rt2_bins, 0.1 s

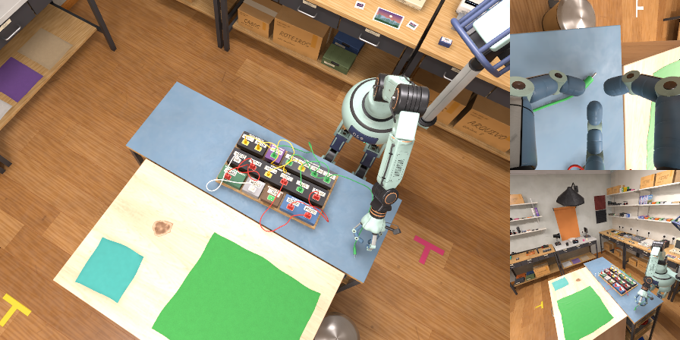R 571 217 73, 59 20 -78, 71 -58 39, 23, tips 0 -20 132, 17 9 133, -17 10 133. Base. Camera 1089 -24 1626, -34 -18 -92, -51 86 2

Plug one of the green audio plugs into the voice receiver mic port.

0 127 128 128 125 128 136 213 128 128 128 128 128 128 128 128 128 128 128 128
